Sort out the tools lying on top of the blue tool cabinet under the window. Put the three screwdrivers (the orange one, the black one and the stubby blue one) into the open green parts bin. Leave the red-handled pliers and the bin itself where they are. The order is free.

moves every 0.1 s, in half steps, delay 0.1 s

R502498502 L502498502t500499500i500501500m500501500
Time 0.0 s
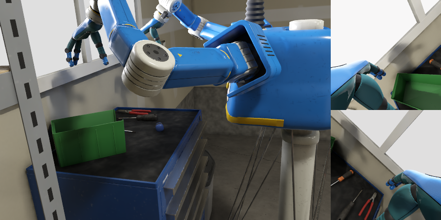C517 R480531576500600500405500532096t515488623i521606624m504606625e543513636 L438526484500600500595500468096t515512623i521394624m504394625e491522411

L513508511500498500500t500489501i500512501m500512500
L529524528500494500500i500513501
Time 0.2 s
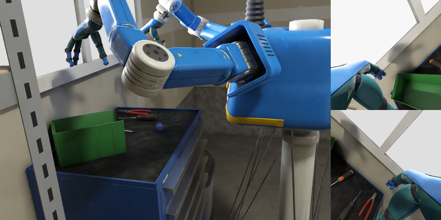C517 R480531576500600500405500532096t515488623i521606624m504606625e543513636 L438526484500600500595500468096t515511623i521396625m504395625e491522411

L546542549500490500500t500486501i500513500m500512500
L556554563500488500500t500487500i500512500m500512500
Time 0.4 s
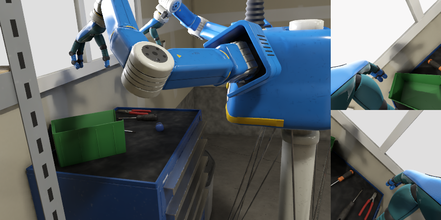C517 R480531576500600500405500532096t515488623i521606624m504606625e543513636 L441530487500600500595500470081t515502624i521407625m504404625e491523412

L561560570500486500500t500488500i500505500m500512500
L561562570500486500500t500495500i500505500m500505500e472508537
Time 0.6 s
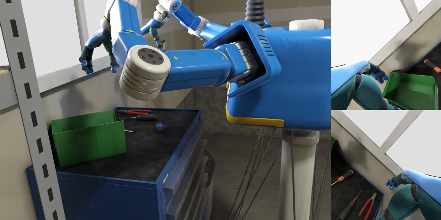C517 R480531576500600500405500532096t515488623i521606624m504606625e543513636 L447536493500600500597500474066t515494624i521413625m504411625e489525414

L563562570500486500500t499500500i500501500e472496539
L563562570500486500500t500491500i500507500m500502500e470484548
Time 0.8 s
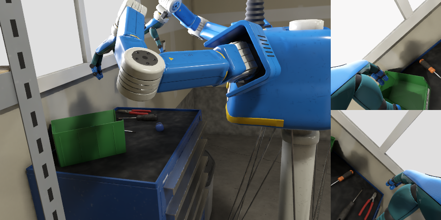C517 R480531576500600500405500532096t515488623i521606624m504606625e543513636 L453542500500600500598500479060t515491624i521415625m504415625e486526417

L564562572500486500500t500499500i500501500m500501500e465482555
L563562570500486500500t501488499i500508499m500505499e463484564
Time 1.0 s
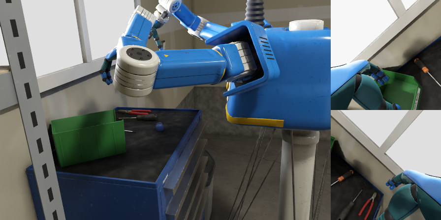C517 R480531576500600500405500532096t515488623i521606624m504606625e543513636 L459548507500600500599500484055t515487625i521418625m504416625e483525421

L563564570500486500500t500502500i500499500m500502500e463480572
L563562570502486500500m500501500e466472586
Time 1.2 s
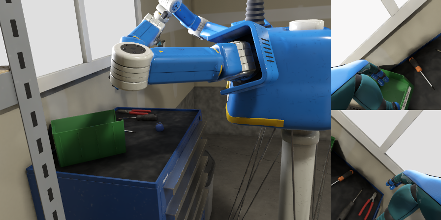C517 R480531576500600500405500532096t515488623i521606624m504606625e543513636 L465555514500600500599500489049t515484624i521421625m504418625e480523427

L561562570502486500500e469468597
L563562570500486500500e471466607
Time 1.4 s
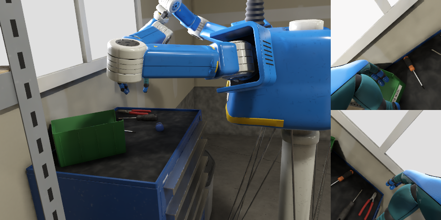C517 R480531576500600500405500532096t515488623i521606624m504606625e543513636 L470561520500600500600500494053t515487624i521418625m504418625e476520436

L563564570500486500500e479460616
R504498499 L563566568500486500500e489456624
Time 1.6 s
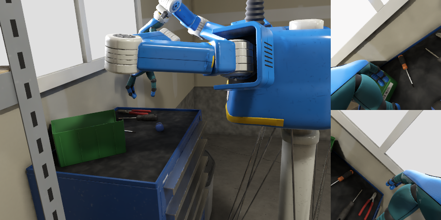C517 R480531576500600500405500532096t515488623i521606624m504606625e543513636 L476568527500600499600500498055t515488625i521418625m504418625e473517446

L553570560502488500500e497470613
L544578547502490500500e498504599
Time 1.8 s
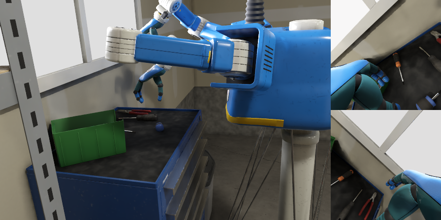C517 R480531576500600500405500532096t515488623i521606624m504606625e543513636 L482575534500600499600500503055t515488625i521418625m504418625e472513458

L529578530e498534570
L517568512500496500500
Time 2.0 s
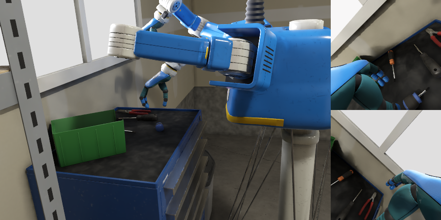C517 R480531577500600500405500532096t515488623i521606624m504606625e543513636 L486583539500600500600500506055t515488625i521418625m504418625e472512468

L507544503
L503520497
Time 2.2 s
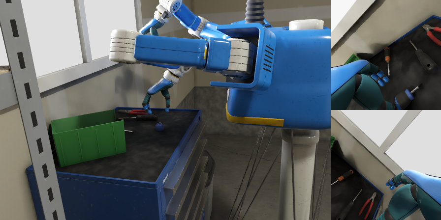C517 R480531577500600500405500532096t515488623i521606624m504606625e543513636 L487589540500600499600500507055t515488625i521418625m504418625e471516473

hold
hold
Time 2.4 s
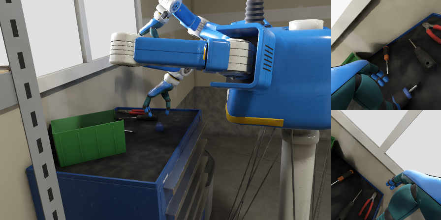C517 R480531576500600500405500532096t515488623i521606624m504606625e543513636 L487591540500600499600500507055t515488625i521418625m504418625e471518474

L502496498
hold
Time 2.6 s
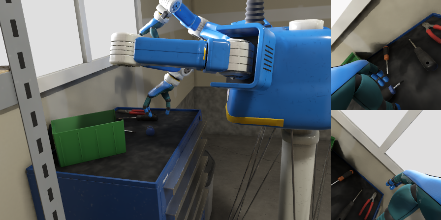C517 R480531576500600500405500532096t515488623i521606624m504606625e543513636 L487591540500600500600500507055t515488625i521418625m504418625e471518474

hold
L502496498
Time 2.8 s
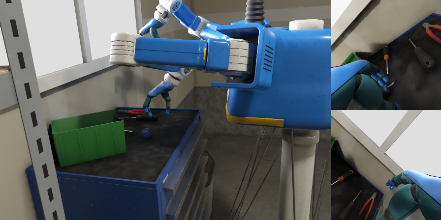C517 R480531576500600500405500532096t515488623i521606624m504606625e543513636 L487591540500600500600500507055t515488625i521418625m504418625e471518474

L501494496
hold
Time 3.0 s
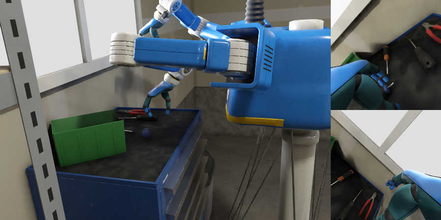C517 R480531576500600500405500532096t515488623i521606624m504606625e543513636 L487591540500600500600500507055t515488625i521418625m504418625e471518474

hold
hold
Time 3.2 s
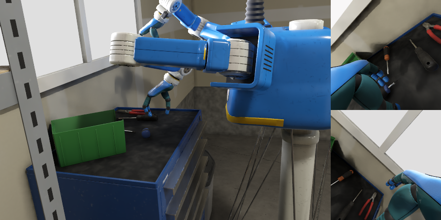C517 R480531576500600500405500532096t515488623i521606624m504606625e543513636 L487590540500600500600500507055t515488625i521418625m504418625e471518474

L485500479
L468504458
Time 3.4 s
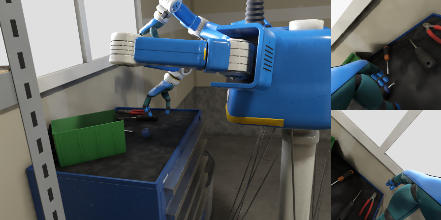C517 R480531576500600500405500532096t515488623i521606624m504606625e543513636 L487590539500600500600500507055t515488625i521418625m504418625e471518474

L449508438
L443514431502498500500
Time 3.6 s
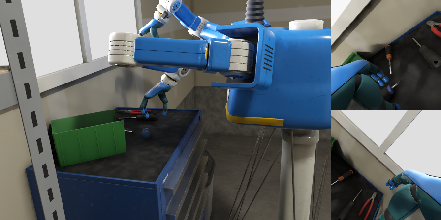C517 R480531577500600500405500532096t515488623i521606624m504606625e543513636 L483591535500600500600500507055t515488625i521418625m504418625e471518469

L452536441e504510429
L470556460
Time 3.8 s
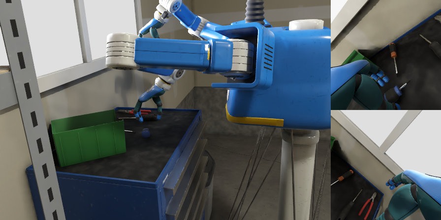C517 R480531576500600500405500532096t515488623i521606624m504606625e543513636 L477593528500600500600500508055t515488625i521418625m504418625e471518460

L488562482
L497550495
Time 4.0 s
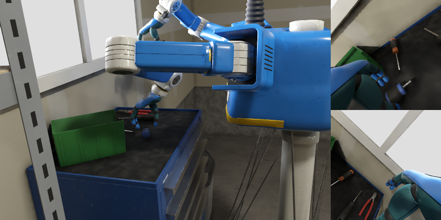C517 R480531576500600500405500532096t515488623i521606624m504606625e543514636 L475599525500600500600500508055t515488625i521418625m504418625e471520455

L502530502
hold
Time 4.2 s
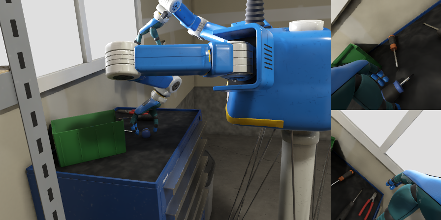C517 R480531576500600500405500532096t515488623i521606624m504606625e543513636 L474604525500600500600500508055t515488625i521418625m504418625e471523455

L502500500
hold
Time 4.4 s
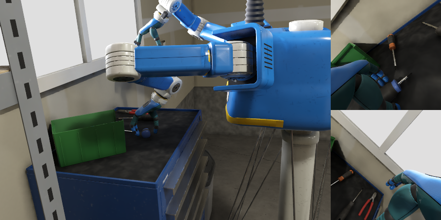C517 R480531576500600500405500532096t515488623i521606624m504606625e543513636 L474605525500600500600500508055t515488625i521418625m504418625e471525456

hold
Lt500488500i500512500m500512500
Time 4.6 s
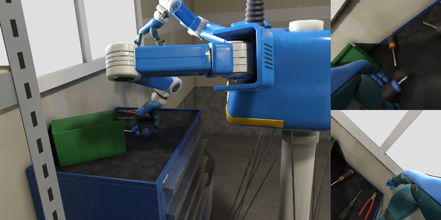C517 R480531576500600500405500532096t515488623i521606624m504606625e543513636 L474605525500600500600500508055t515488625i521418625m504418625e471525456

hold
Lt500489500i500512500m500512500
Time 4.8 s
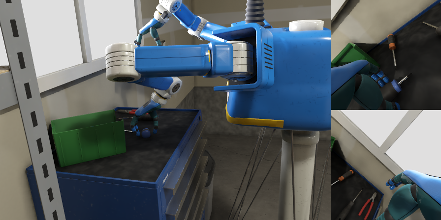C517 R480531576500600500405500532096t515488623i521606624m504606625e543513636 L474605525500600500600500508044t515483625i521423626m504424625e471525456

Lt500489500i500512500m500512500
Lt500498499i500503499m500501499
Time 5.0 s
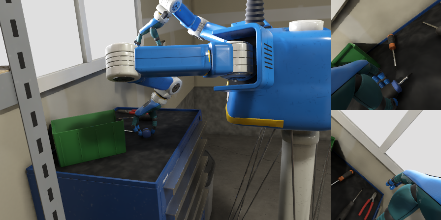C517 R480531576500600500405500532096t515488623i521606624m504606625e543513636 L474605525500600500600500508032t515477625i521430626m504430625e471525456

Lt501485496i500509497m500504498
Lt503470489i499517494m500507496
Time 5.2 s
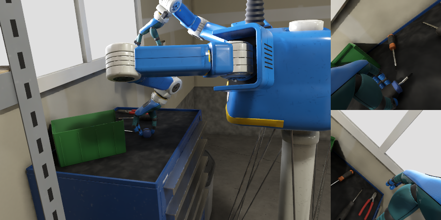C517 R480531576500600500405500532096t515488623i521606624m504606625e543513636 L474605525500600500600500508030t515477625i521432626m504432625e471525456

Lt504464486i499521492m500511496
Lt504466486i499522492
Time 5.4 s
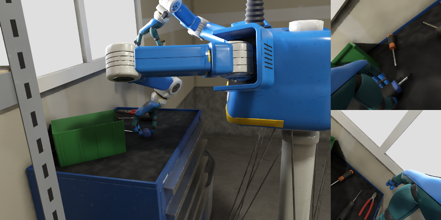C517 R480531576500600500405500532096t515488623i521606624m504606625e543513636 L474605525500600500600500508027t515474624i521432625m504431625e471525456

Lt504466486i499524491m501513495
hold
hold
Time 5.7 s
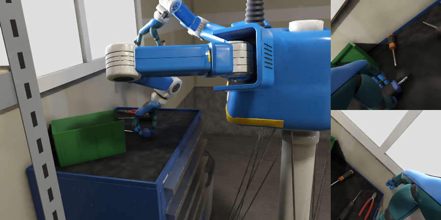C517 R480531576500600500405500532096t515488623i521606624m504606625e543513636 L474605525500600500600500508027t515474624i521432625m504431625e471525456

hold
L502466498
L502434498500502500500e505454487
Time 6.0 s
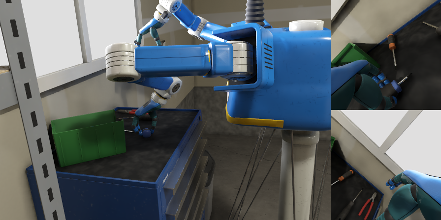C517 R480531576500600500405500532096t515488623i521606624m504606625e543513636 L474605525500600500600500508027t515474624i521432625m504432625e471525456

L494404493500506500500e511434469
L485396489500510498500e518430453
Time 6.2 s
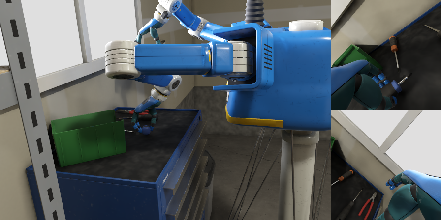C517 R480531576500600500405500532096t515488623i521606624m504606625e543513636 L474599525500600500600500508027t515474624i521432625m504432625e471521454

L468396477501518496500e532434423
L454404468501528496500
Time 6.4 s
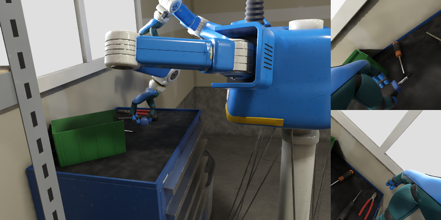C517 R480531576500600500405500532096t515488623i521606624m504606625e543513636 L473590524500600500600500505027t515474624i521432625m504432625e473514450

L441426458501534496500
L436448455499538494500
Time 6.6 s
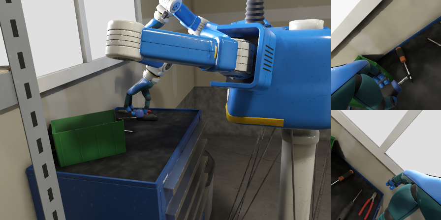C517 R480531576500600500405500532096t515488623i521606624m504606625e543513636 L468580521502600500600498496027t515474624i521432625m504432625e476508441

L432464454499538494500
L432476456499538494500
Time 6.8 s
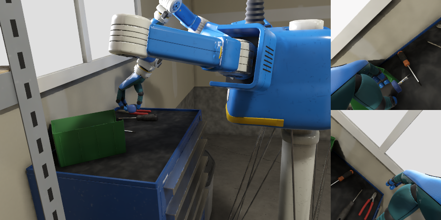C517 R480531576500600500405500532096t515488623i521606624m504606625e543513636 L462575517504600500599496484027t515474624i521432625m504432625e481506431

L435484458499538494500
L435488458499540494500
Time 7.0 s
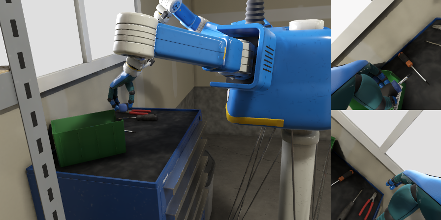C517 R480531576500600500405500532096t515488623i521606624m504606625e543513636 L455573513506600498596494471027t515474624i521432625m504432625e485506424

L435490458497540495500
L435490458497540497500
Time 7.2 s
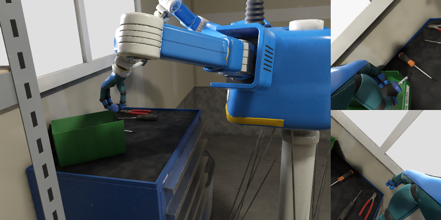C517 R480531576500600500405500532096t515488623i521606624m504606625e543513636 L449572509508600497591491459027t515474624i521432625m504432625e488506419

L435490459497538497500e508500490
L435490459497538497500
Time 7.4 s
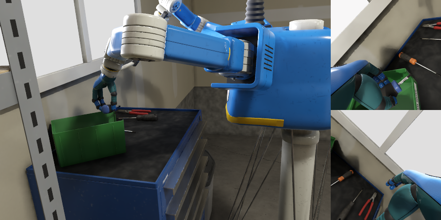C517 R480531576500600500405500532096t515488623i521606624m504606625e543513636 L442571504509599495584489447027t515474624i520432625m504432625e490507417

L435488459495538497500t503466486m500513496
L437490459495540497500
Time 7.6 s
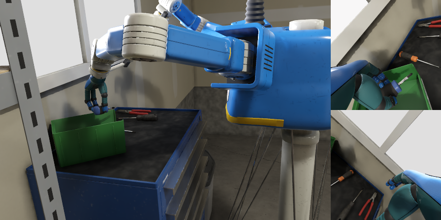C517 R480531576500600500405500532096t515488623i521606624m504606625e543513636 L436570500510599493577488437027t515474624i521432625m504432625e490507416

L437490459495540497500
L437490459495540497500
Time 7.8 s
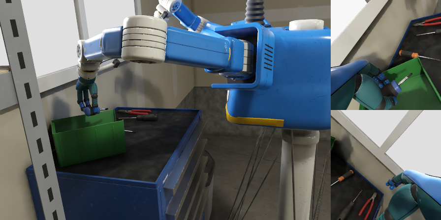C517 R480531576500600500405500532096t515488623i521606624m504606625e543513636 L429570496510599490568486428027t515474624i520432625m504432625e490508417

L437490459493538497500
L442490462493536497500
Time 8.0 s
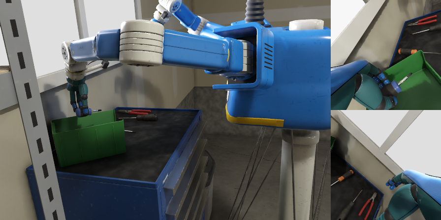C517 R480531576500600500405500532096t515488623i521606624m504606625e543513636 L423569492510599487557484420027t515474624i520432625m504432625e488510419

L452492468494532499500
L464492477496524501500
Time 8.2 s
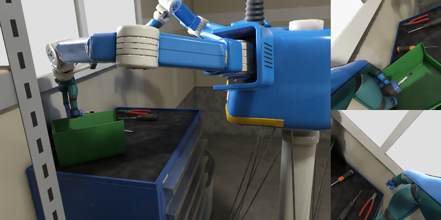C517 R480531576500600500405500532096t515488623i521606624m504606625e543513636 L416568488510598484547481414027t515474624i520432625m504432625e485512422

L481492488498514500500
hold
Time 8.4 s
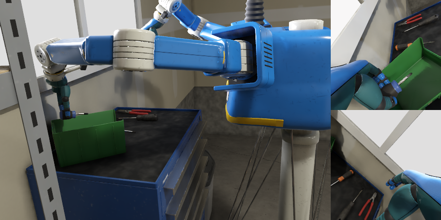C517 R480531576500600500405500532096t515488623i521606624m504606625e543513636 L412568485508598482539480410027t515474624i520432625m504432625e483514424

L504496499
hold
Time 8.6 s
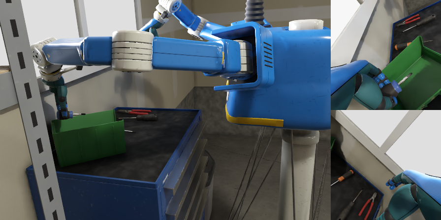C517 R480531576500600500405500532096t515488623i521606624m504606625e543513636 L411568485508598482536480409027t515474624i520432625m504432625e482514425

L504496499498500500500
hold
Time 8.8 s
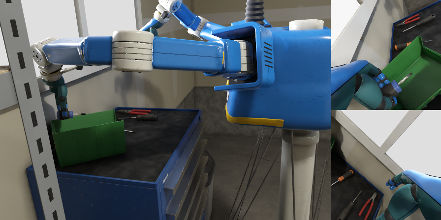C517 R480531576500600500405500532096t515488623i521606624m504606625e543513636 L411568484508598482536480409027t515474624i520432625m504432625e482514425

L502496502t502466486
L502506502496502499500
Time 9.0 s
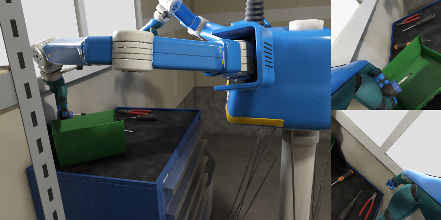C517 R480531576500600500405500532096t515488623i521606624m504606625e543513636 L411568484508598481536479409027t515474624i520432625m504432625e482514425

L502522498491506498500
L501548496489508496500
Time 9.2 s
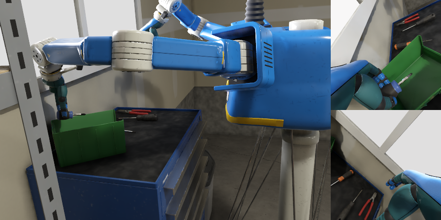C517 R480531576500600500405500532096t515488623i521606624m504606625e543513636 L411568484508598480536479409027t515474624i520432625m504432625e482514426

L501574496491506496500e488524517
L502590500494504499500
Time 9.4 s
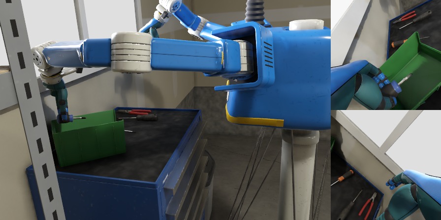C517 R480531576500600500405500532096t515488623i521606624m504606625e543513636 L411572484509597476533475409027t514474624i520432625m504432625e481516427

L504596499
L504594499
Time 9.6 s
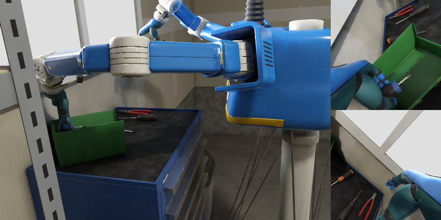C517 R480531576500600500405500532096t515488623i521606624m504606625e543513636 L411581483509596474532472409027t514474624i520432625m504432625e480518428

L504584499500500500500
L502570500
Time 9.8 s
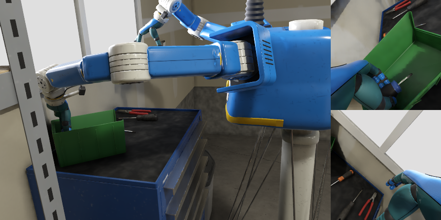C517 R480531576500600500405500532096t515488623i521606624m504606625e543513636 L411591483509596473531472409027t514474624i520432625m504432625e479523429

L502554502
L504532501e494514510
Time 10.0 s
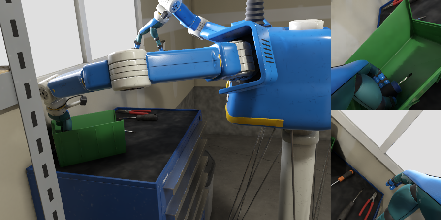C517 R480531576500600500405500532096t515488623i521606624m504606625e543513636 L411599483509596473531472409027t514474624i520432625m504432625e478526429

L504512501
hold
